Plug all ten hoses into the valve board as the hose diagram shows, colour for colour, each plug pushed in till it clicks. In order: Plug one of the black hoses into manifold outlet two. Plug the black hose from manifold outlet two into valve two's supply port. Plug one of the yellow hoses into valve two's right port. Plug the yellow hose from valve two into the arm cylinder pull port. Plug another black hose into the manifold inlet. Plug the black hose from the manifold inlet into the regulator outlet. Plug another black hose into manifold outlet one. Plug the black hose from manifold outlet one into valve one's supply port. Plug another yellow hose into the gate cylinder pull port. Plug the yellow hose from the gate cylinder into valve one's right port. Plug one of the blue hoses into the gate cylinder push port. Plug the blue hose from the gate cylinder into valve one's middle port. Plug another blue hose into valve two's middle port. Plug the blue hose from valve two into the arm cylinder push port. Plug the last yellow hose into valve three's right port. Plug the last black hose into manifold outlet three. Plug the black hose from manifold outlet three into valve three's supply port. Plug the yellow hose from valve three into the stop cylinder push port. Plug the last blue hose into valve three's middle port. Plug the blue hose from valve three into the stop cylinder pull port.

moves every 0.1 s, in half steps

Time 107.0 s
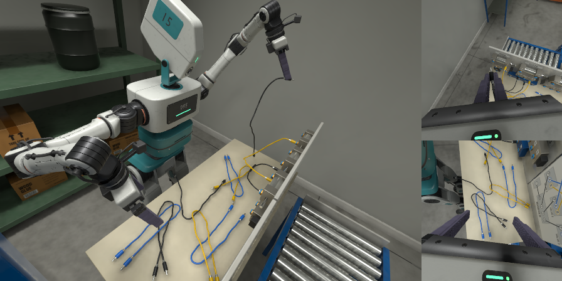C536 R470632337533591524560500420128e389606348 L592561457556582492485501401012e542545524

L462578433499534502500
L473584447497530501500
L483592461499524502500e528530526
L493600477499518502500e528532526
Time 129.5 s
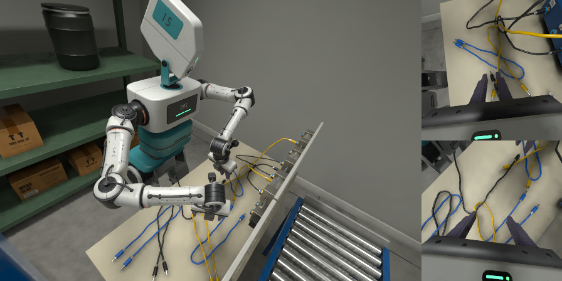C536 R520680361503594534599500490089e443625342 L543679418529590533575500433025e552591460

R500552500 L499552502504494495500
R500538500 L497528501
R500524500 L494512506
R500516500 L489504509
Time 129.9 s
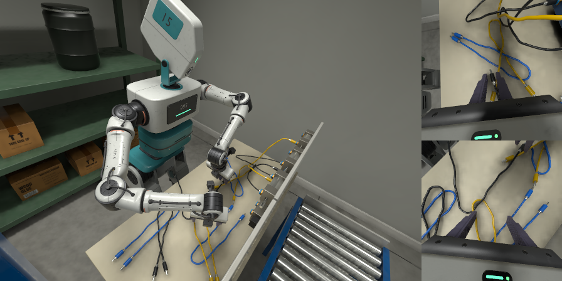C536 R520688361503594534599500490089e443629343 L542687419530589535576500435025e550595457

R500508500 L486500510
L486500510
L491502508
hold
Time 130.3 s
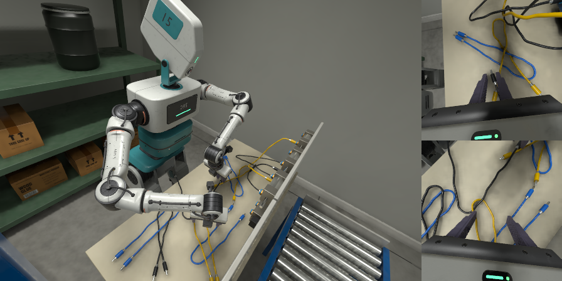C536 R520689361504594534599500490089e443629343 L539687421530589535576500435025e551594458

L501506498
L503512499
L503512499
hold
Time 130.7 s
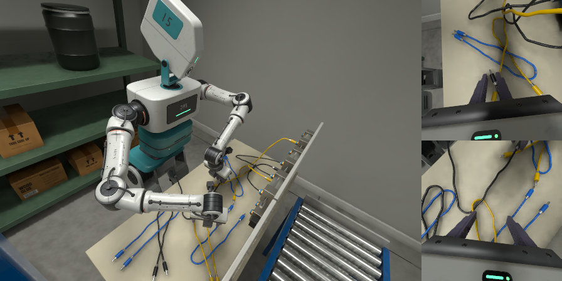C536 R520689361504594534599500490089e443629343 L540689421530589535576500435025e550596458

L501506498
hold
hold
L500504500499500502475
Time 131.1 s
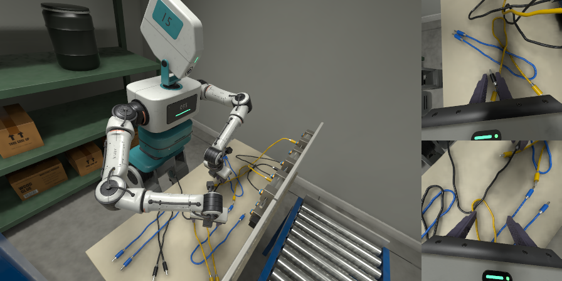C536 R520689361504594534599500490089e443629343 L540689421530589535576500435025e550596457

hold
hold
hold
hold
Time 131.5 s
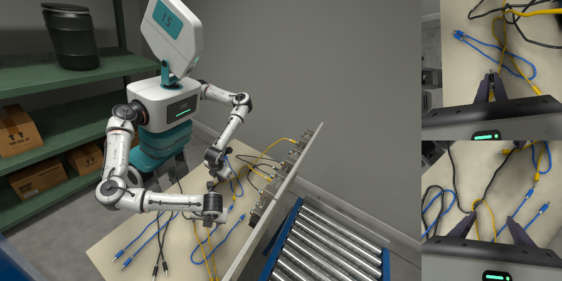C536 R520689361504594534599500490089e443629343 L540689421530589534576499435013e551596458

hold
hold
L499496502
L499482502
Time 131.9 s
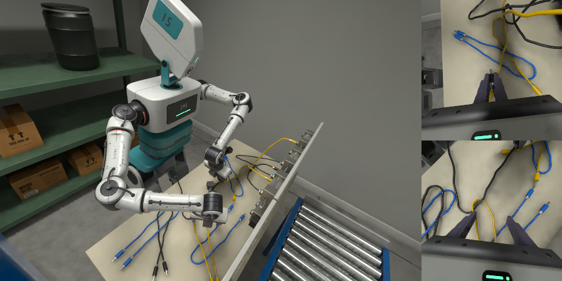C536 R520689361503594534599500490089e443629343 L540688421529589534576500435012e551595458

L500460500
L501444498
L500452500
L502470501
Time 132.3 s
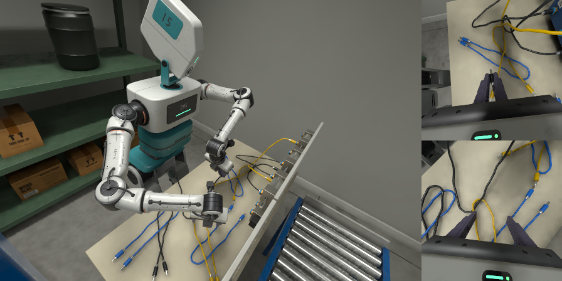C536 R520689361504594534599500490089e443629343 L540678421529589534576500435012e551590460

L502486501
R500504500
hold
hold
hold
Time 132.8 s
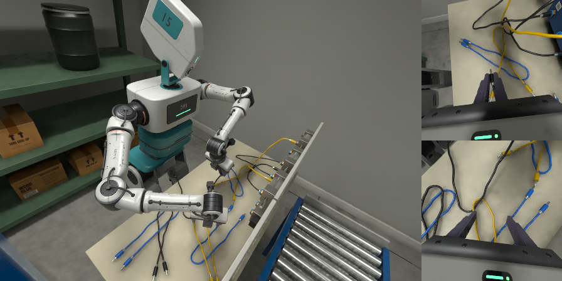C536 R520689361504594534599500490089e443629343 L540677421529589535576500435012e551589460

hold
L500502500
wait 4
L496502505503502499500
L489504513506506496500
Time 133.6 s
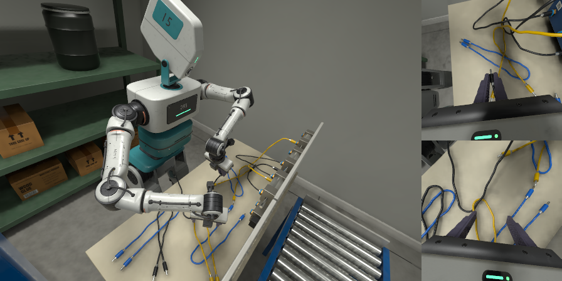C536 R520689361504594534599500490089e443629343 L539678422530588535576500435012e551589460

L479506527509514490500e472476483
L472510535512518487500e446450472
L475518532512516489500e439458468
L485522520508510494500e452478474
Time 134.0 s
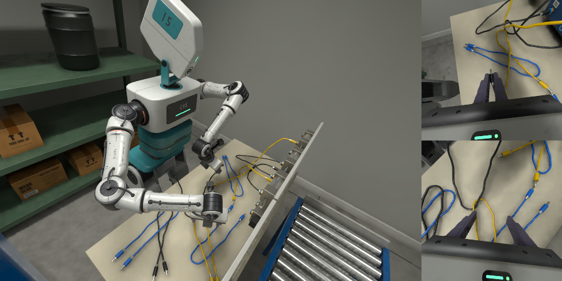C536 R520689361504594534599500490089e443629343 L534681428542582538567500426012e541582454

L495518509e475490488
L499506502500500500500
hold
L500500500
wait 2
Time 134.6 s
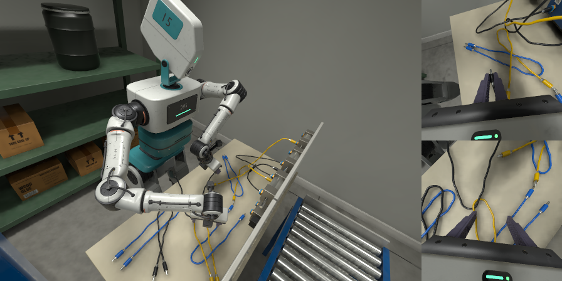C536 R520689361504594534599500490089e443629343 L533682429542582538567500426012e538581453

L503502499500506500500
L505504497500512500500e510510501
L509506497502522501500e520518504
L514512496502530501500e523522507
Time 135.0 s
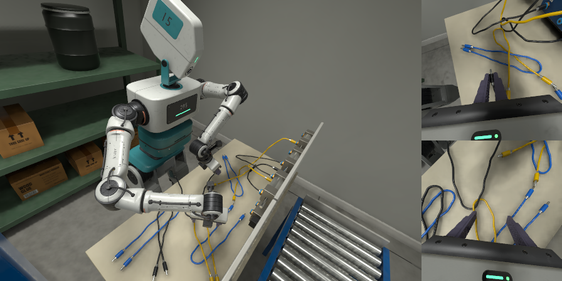C536 R520689361504594534599500490089e443629343 L534683429546582534560501420012e540583453

L513518494501528498500e522528505
L510524495501520498500e520534502
L505524497500510500500e516532501
L502520501500504500510e512526502
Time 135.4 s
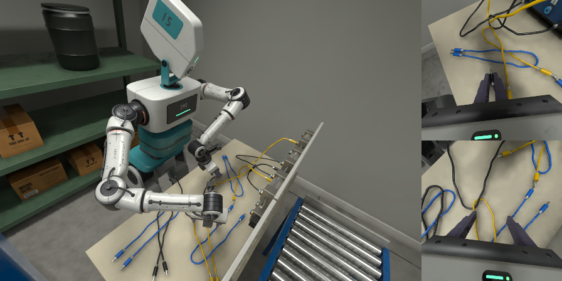C536 R520689361504594534599500490089e443629343 L536687427551582527547500412012e545589454

L500510500500502500506
L500504500500500500500
L502500501
hold
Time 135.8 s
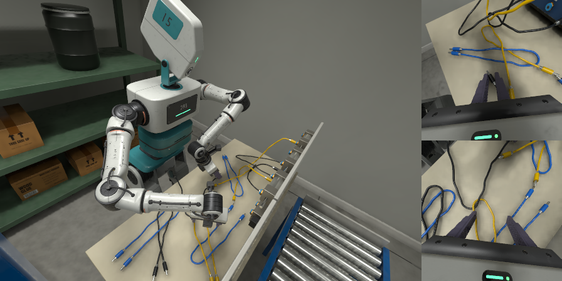C536 R520689361504594534599500490089e443629343 L536689428551582527546500411019e545591454

L501502498499500502500
L501502498499500504500
L498504499496500505500
L498506499496500507500
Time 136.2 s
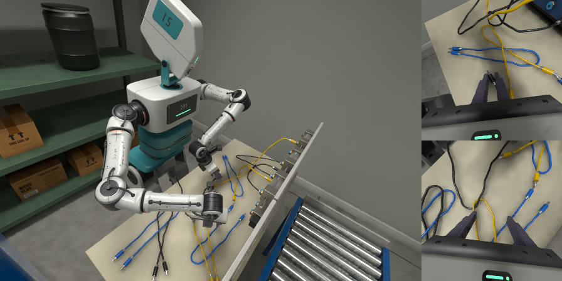C536 R520689361504594534599500490089e443629343 L536689428549583526546500411019e547591455

L498506499498500508500
L498506499498500506500
hold
hold
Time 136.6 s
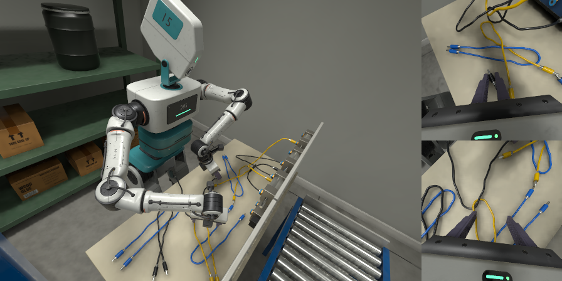C536 R520689361504594534599500490089e443629343 L536690427546586524546500411019e548591457

L500502500500500500491
L500502500500500500491
L500502500500500500490
hold
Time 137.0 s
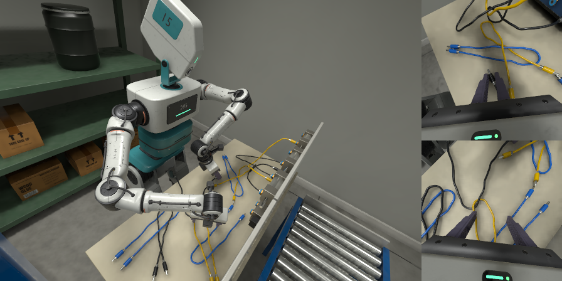C536 R520689361504594534599500490089e443629343 L536690427546586524546500411016e548591457

L500500500500500500492
L502500501500500500493
L502500501500502500494
L502492501500502500494
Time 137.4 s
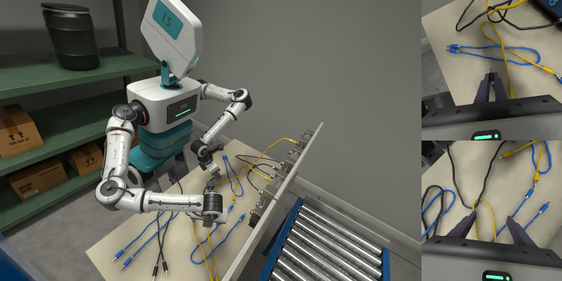C536 R520689361504594534599500490089e443629343 L536690427546586524546500411012e548591457

L500478500
L500458500
L502444501
L502452501
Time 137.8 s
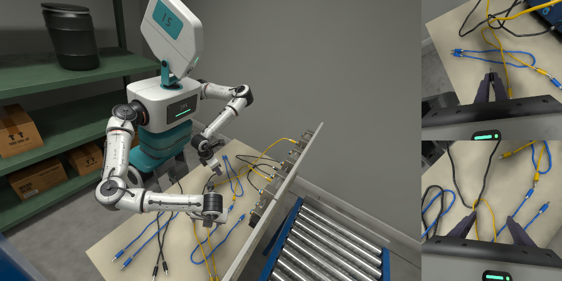C536 R520689361504594534599500490089e443629343 L536681427546586523546499411012e549586460

L500470500
hold
L500498500
L500500500
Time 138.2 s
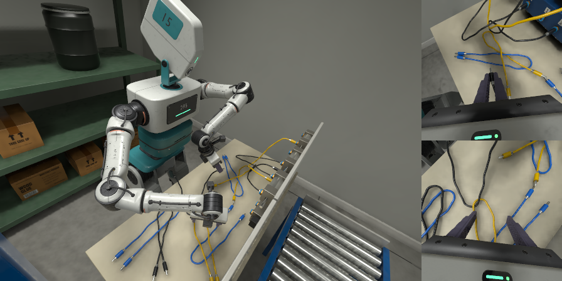C536 R520689361504594534599500490089e443629343 L536677427546586523546500411012e549584461

hold
L502498501
L504492501
L505478504
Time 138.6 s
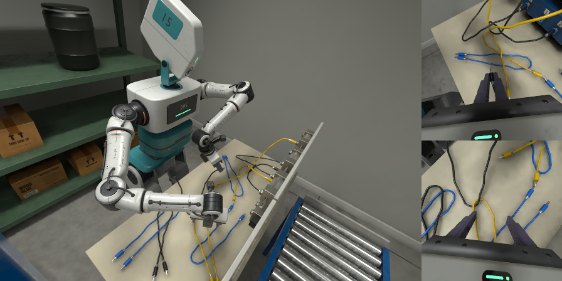C536 R520689361504594534599500490089e443629343 L536676428546586523546500411012e550583461

L512450508502504501500
L519424512502506501500e511450539
L522406516499506502500e511442550
L524396516500506500500e510444556
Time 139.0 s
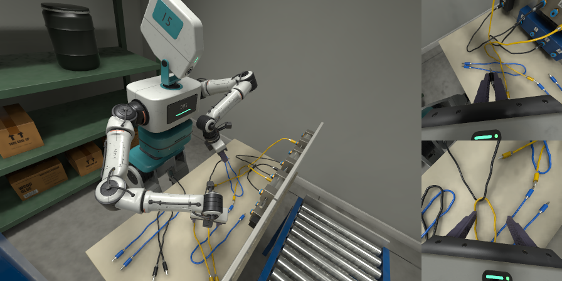C536 R520689361504594534599500490089e443629343 L540658430546586521542499409012e552574469

L526394519503508499500e503444558
L526394519503508499500e487432559
L526392519502506501500e482430563
L526392519502506501500e475432565
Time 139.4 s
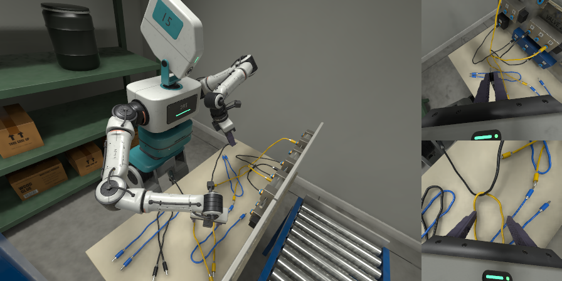C536 R520689361504594535599500489089e443629343 L546635434547586519537500407012e551559483

L526394519502508501500e474442563
L527394519503508499500e470448562
L533396523501508498500e476460562
L536398526501506498500e487474559
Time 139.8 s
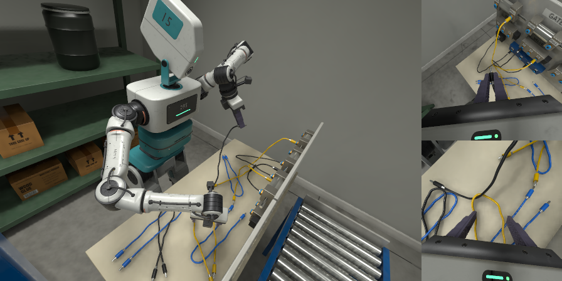C536 R520689361504594535599500490089e443629343 L552611439549586516531500405012e545548498

L540402527500506500500e480474557
L543402529502508501500e479476552
L543402529501508498500e488486544
L543402530501506498500e493492536
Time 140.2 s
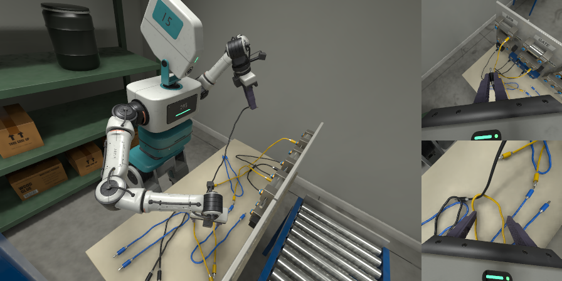C536 R520689361504594534599500490089e443629343 L561589446549586513525500403012e542544509

L543402530501506498500e491494527
L543402530500508500500e488492519
L543402530502508501500e472484514
L543404529503508499500e455474509
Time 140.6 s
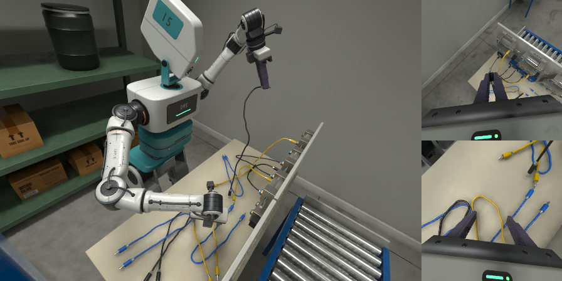C536 R520689361504594534599500490089e443629343 L571568453548587510520501402012e538542514

L544404527501508498500e448470500
L543404529501508498500e445474487
L540412527501506498500e447478470
L535422522501506498500e451484457
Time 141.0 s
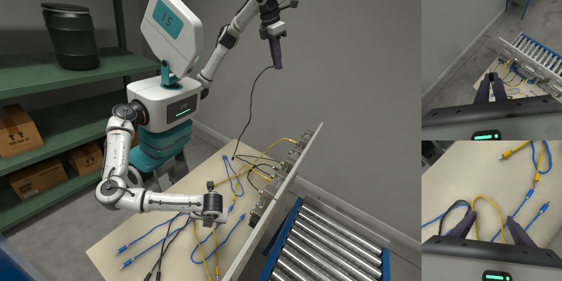C536 R520689361504594534599500490089e443629343 L579547459548587508515501401012e527536510

L523446514e464490461
L513468506501502496500e478496476
L508486502e489498488
Le497500497
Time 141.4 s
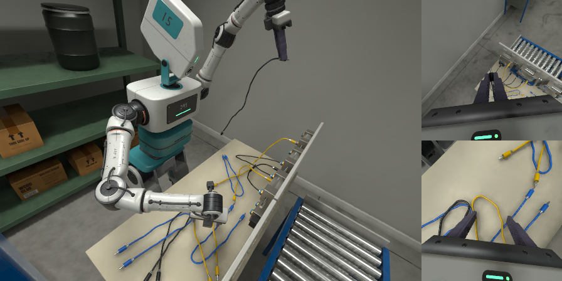C536 R520689361504594534599500490089e443629343 L582541461550586508513501401012e522535504

hold
hold
L501500498497500501500
hold
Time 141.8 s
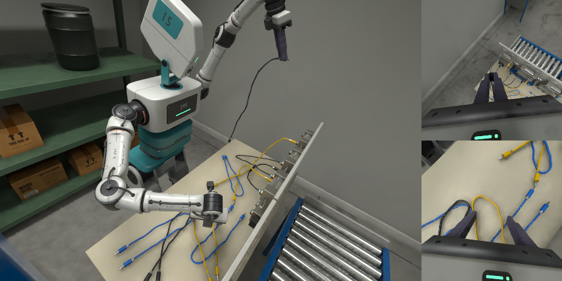C536 R520689361504594534599500490089e443629343 L582541461550586507513500401012e522535504

hold
hold
hold
R498496499 L499508497500502500500
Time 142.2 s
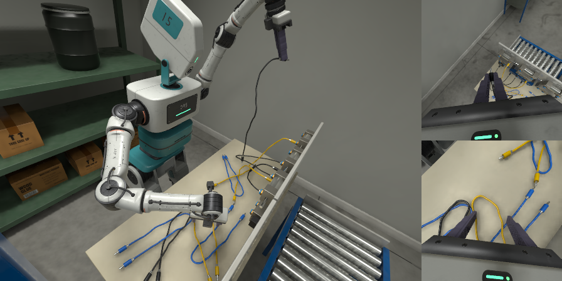C536 R520689361504594534599500490089e443629343 L582541461550586507513500401012e522535504

R498484499 L498522493500504500500
R498458499 L497546484497510501500e520504548
R496434499500502500539 L495568475497516501500e539514561
R485420495500506500500e483464488 L493586470500520500500e554524561
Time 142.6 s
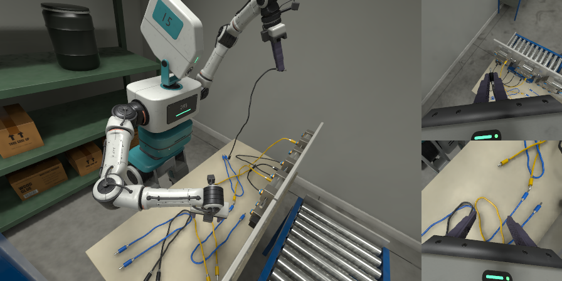C536 R519678361504594534599500488089e442626342 L581553457551586502504500400012e526536514

R470418488502512501500e464462487 L489596467499522502500e565532552
R452424480502522501500 L490598465499522502500e556532541
R439430474504528501500 L490600465499520502500e545528531
R432434470504530499500 L488600465499520502500e550534522
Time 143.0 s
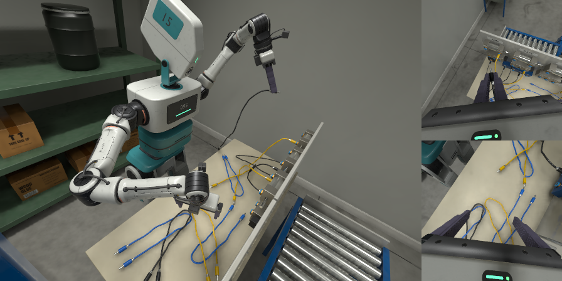C536 R508662356511593534596500471128e431618339 L579575449550586494488500401012e538542523

R431436467504532499500 L490600465499522502500
R431438467504534499500 L494602467499522502500
R429440467503534499500 L491600468499520502500
R427442466502534501500 L489600467500520500500
